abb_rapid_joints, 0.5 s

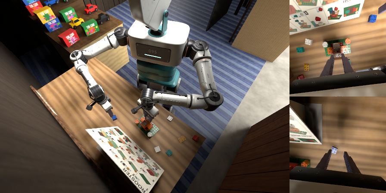R joints 74 48 -82 105 78 -89 83, 448 -220 83, 0 0 -100, -46 -89 0, 51. L joints 83 24 -88 104 83 -91 53, 412 59 119, 0 0 -100, -46 -89 0, 30. Torso joints 385. Base. Camera 749 195 938, -50 -22 -84, -34 94 -4
T_ROB_R: MoveAbsJ [73.6,47.8,-81.5,104.6,78.5,-89.2,83.3], vmax, fine, tool0;
T_ROB_R: g_MoveTo 51.4;
T_ROB_L: MoveAbsJ [82.8,24.3,-87.6,104.2,83.5,-91.1,52.6], vmax, fine, tool0;
T_ROB_L: g_MoveTo 30.4;
Set_torso [385.4];
Set_base [0.0,0.0,0.0];

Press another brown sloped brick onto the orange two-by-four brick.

T_ROB_L: MoveAbsJ [81.0,24.1,-88.7,103.6,81.5,-89.7,52.3], vmax, fine, tool0;
T_ROB_L: g_MoveTo 21.0;
